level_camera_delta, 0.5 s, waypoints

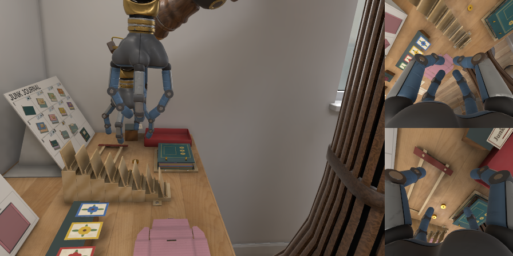R -228 348 988, 1 100 1, 99 -1 -15, 142, tips 0 -83 179, 79 0 179, 0 78 179, -79 0 179. L -115 165 624, 0 100 0, -12 0 99, 36, tips 0 28 178, 27 0 179, 0 -28 178, -28 0 179. Base. Camera 434, 2 30 95, 100 -6 0

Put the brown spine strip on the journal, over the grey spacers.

R426520532499475501489t500508500i494500500m500495500r506500500 L500500500500500500501t500500500i500500500m500500500r500500500 B500500500
